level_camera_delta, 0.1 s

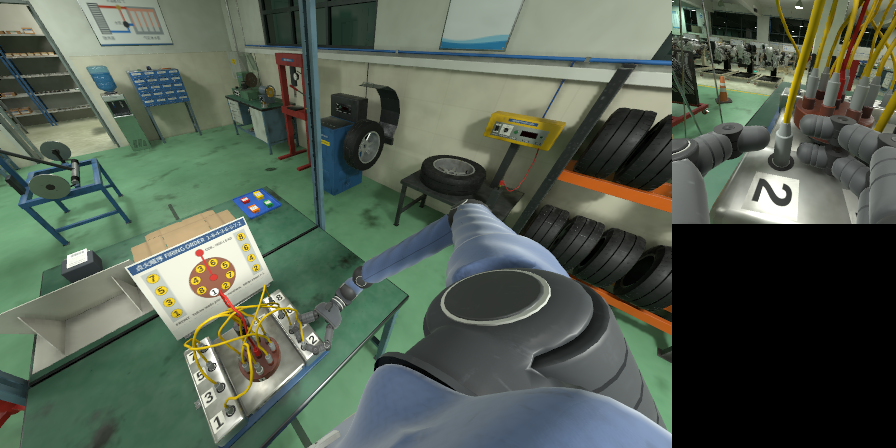R -120 828 332, -64 10 -76, -76 -5 64, 26, tips 0 -25 159, 15 24 160, -15 24 160. Base. Head -40 39. Camera 1731, 0 64 77, 100 0 0

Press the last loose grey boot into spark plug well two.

R511497513500500500499t500500500i500499500m500500500 B500500500 E500500
